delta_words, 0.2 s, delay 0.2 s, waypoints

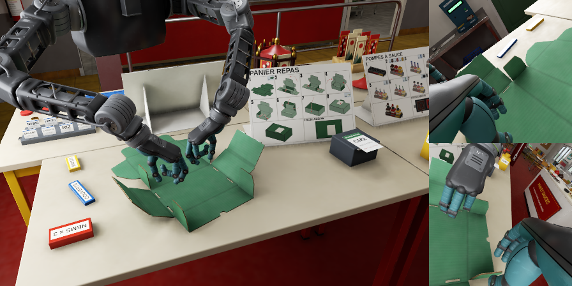R -139 523 701, -4 100 1, 100 4 4, 30, tips 15 25 124, 24 70 126, 6 69 125, -10 41 66. L -52 562 853, 4 100 1, 94 -5 35, 30, tips 15 -24 124, 23 -70 125, 6 -69 125, -10 -40 66. Base. Camera 1474, -1 51 86, 100 3 0

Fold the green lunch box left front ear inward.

R right 23 down 27 near 22 ccw 27 tipright 3 open 1t500501500i501501500m500500500r500500499 L up 1 close 1t500500500i500500500m500501500r500500499 B500500500
